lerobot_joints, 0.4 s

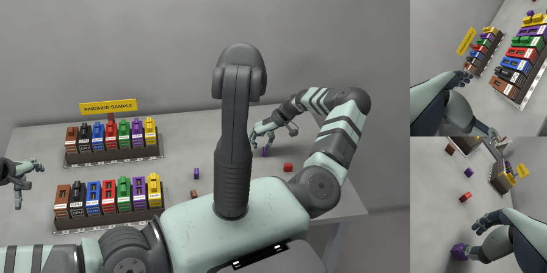R joints 118 55 26 78 13 -40 -106, 529 -369 907, 0 0 -100, 51 86 0, 29, tips 13 18 104, 20 60 105, 5 60 105, -9 34 55. L joints 156 80 42 106 66 -17 -89, 454 378 1074, 0 0 -100, -87 50 -1, 81, tips 13 27 93, 18 -105 93, 4 -106 95, -11 -106 91. Torso joints 755. Base. Camera -406 248 1873, 70 -30 -64, -40 -92 0
{"right_j1.pos": 117.8, "right_j2.pos": 54.5, "right_j3.pos": 25.8, "right_j4.pos": 77.7, "right_j5.pos": 13.1, "right_j6.pos": -40.3, "right_j7.pos": -105.7, "right_grip.pos": 36, "right_thumb_x.pos": 12.9, "right_thumb_y.pos": 18.4, "right_thumb_z.pos": 104.0, "right_index_x.pos": 20.0, "right_index_y.pos": 59.9, "right_index_z.pos": 105.5, "right_middle_x.pos": 5.5, "right_middle_y.pos": 60.1, "right_middle_z.pos": 105.0, "right_ring_x.pos": -8.7, "right_ring_y.pos": 33.6, "right_ring_z.pos": 55.2, "left_j1.pos": 156.1, "left_j2.pos": 79.8, "left_j3.pos": 42.3, "left_j4.pos": 106.0, "left_j5.pos": 66.1, "left_j6.pos": -17.1, "left_j7.pos": -89.4, "left_grip.pos": 100, "left_thumb_x.pos": 13.2, "left_thumb_y.pos": 27.3, "left_thumb_z.pos": 92.7, "left_index_x.pos": 17.7, "left_index_y.pos": -105.5, "left_index_z.pos": 93.1, "left_middle_x.pos": 3.7, "left_middle_y.pos": -106.0, "left_middle_z.pos": 94.9, "left_ring_x.pos": -10.9, "left_ring_y.pos": -106.3, "left_ring_z.pos": 91.3, "t1.pos": 754.7, "forward.pos": 0.0, "left.pos": 0.0, "turn_left.pos": 0.0}

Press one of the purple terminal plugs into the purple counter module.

{"right_j1.pos": 115.7, "right_j2.pos": 54.5, "right_j3.pos": 25.7, "right_j4.pos": 73.1, "right_j5.pos": 11.8, "right_j6.pos": -43.2, "right_j7.pos": -105.5, "right_grip.pos": 36, "right_thumb_x.pos": 12.2, "right_thumb_y.pos": 17.6, "right_thumb_z.pos": 104.6, "right_index_x.pos": 20.2, "right_index_y.pos": 60.6, "right_index_z.pos": 105.6, "right_middle_x.pos": 5.5, "right_middle_y.pos": 60.0, "right_middle_z.pos": 105.1, "right_ring_x.pos": -7.9, "right_ring_y.pos": 34.1, "right_ring_z.pos": 55.2, "left_j1.pos": 156.1, "left_j2.pos": 79.8, "left_j3.pos": 42.3, "left_j4.pos": 106.0, "left_j5.pos": 66.1, "left_j6.pos": -17.0, "left_j7.pos": -89.4, "left_grip.pos": 100, "left_thumb_x.pos": 13.0, "left_thumb_y.pos": 27.3, "left_thumb_z.pos": 92.1, "left_index_x.pos": 17.7, "left_index_y.pos": -106.0, "left_index_z.pos": 93.1, "left_middle_x.pos": 3.7, "left_middle_y.pos": -106.1, "left_middle_z.pos": 94.8, "left_ring_x.pos": -10.8, "left_ring_y.pos": -106.4, "left_ring_z.pos": 91.2, "t1.pos": 754.7, "forward.pos": 0.0, "left.pos": 0.1, "turn_left.pos": 0.0}
